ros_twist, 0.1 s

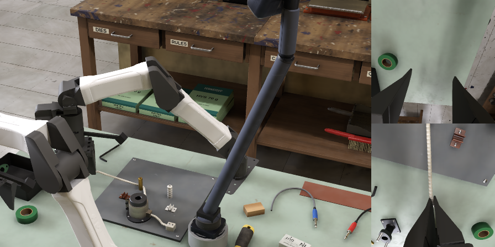R 384 -40 862, 0 1 -100, -55 83 1, 4. L 399 292 937, 5 0 -100, -1 100 -1, 75. Camera -495 1006 1822, 42 -75 -51, -87 -49 0

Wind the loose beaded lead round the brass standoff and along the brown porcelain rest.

right_twist: {linear: {x: -0.123, y: 0.105, z: 0.011}, angular: {x: -0.08, y: 0.05, z: 1.40}}
right_gripper: {position: 0.000}
left_twist: {linear: {x: 0.000, y: 0.000, z: 0.000}, angular: {x: 0.00, y: 0.00, z: 0.00}}
left_gripper: {position: 0.075}
